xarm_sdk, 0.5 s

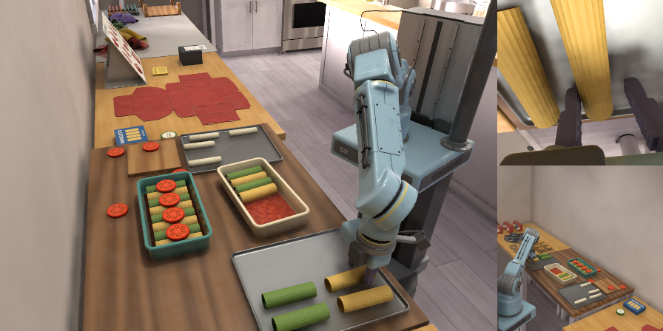R 599 359 26, -1 -1 -100, -30 -96 1, 40. Camera 1093 632 616, -51 -67 -54, -79 61 0
arm.set_servo_cartesian([599.4, 359.3, 26.0, 179.6, 0.2, -17.2])
arm.set_gripper_position(477)

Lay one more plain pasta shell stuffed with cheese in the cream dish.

arm.set_servo_cartesian([599.4, 359.0, 26.0, 179.6, 0.2, -17.2])
arm.set_gripper_position(359)
